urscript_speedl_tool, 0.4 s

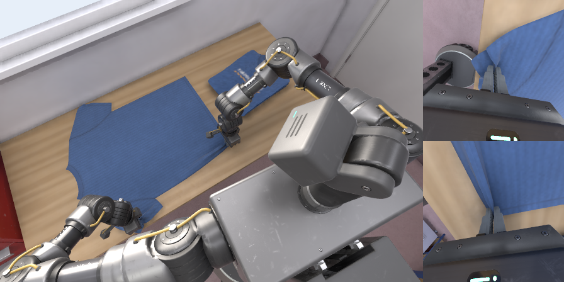R 56 1003 443, 0 100 0, -52 0 86, 5. L -320 1005 104, 0 100 0, -52 0 86, 4. Base. Camera 1021, -2 91 41, 100 2 0

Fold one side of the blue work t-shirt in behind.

speedl(in_tool([0.002, -0.032, -0.027, 0.00, 0.00, 0.00]), a=5) # right
rq_move(239) # right
speedl(in_tool([0.001, -0.032, -0.031, 0.00, 0.00, 0.00]), a=5) # left
rq_move(239) # left
set_base([0.000, 0.000, 0.000])
